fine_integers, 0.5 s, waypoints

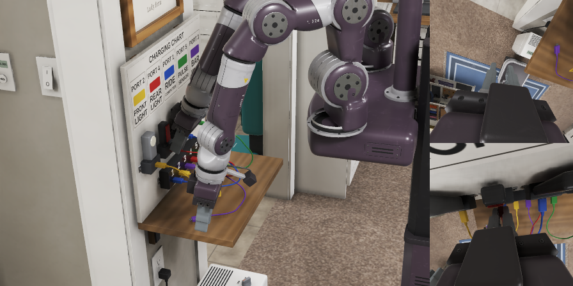R 529 88 169, 41 0 -91, 1 -100 1, 11. L 352 346 129, 18 3 -98, 17 -99 0, 24. Base. Camera -162 1501 983, 34 -82 -46, -93 -36 -4
52925,8760,16894,30690,246,6592,1057,35184,34616,12942,-31033,-2682,-2784,2371,0,0,0

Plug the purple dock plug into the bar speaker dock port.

52699,8854,16998,30731,139,6554,2157,35159,34645,12945,-31037,-2685,-2801,2371,-13,7,0
